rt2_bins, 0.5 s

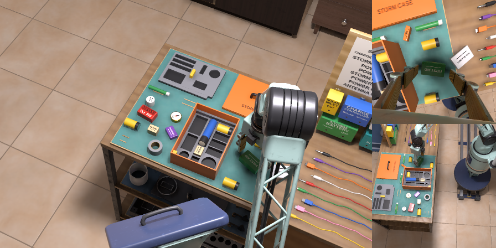R 675 28 876, 0 0 -100, -60 -80 0, 109. Base. Camera -346 174 2612, 54 6 -84, 18 -98 4

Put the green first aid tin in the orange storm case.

0 128 128 116 128 128 128 98 128 128 128
